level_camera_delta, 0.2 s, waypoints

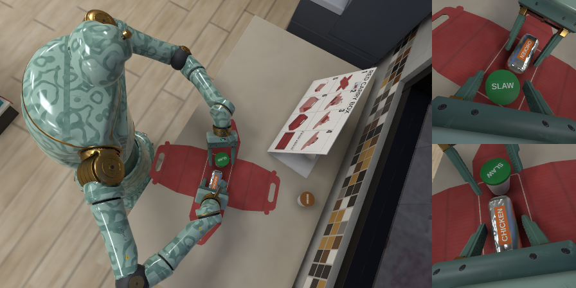R 121 1155 230, 16 76 63, 97 0 -24, 66. L 149 1137 318, 7 71 -70, -99 0 -10, 76. Base. Camera 1180, 11 94 32, 99 -11 0

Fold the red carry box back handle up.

R499499500500500500500 L500500500500500500500 B500500500
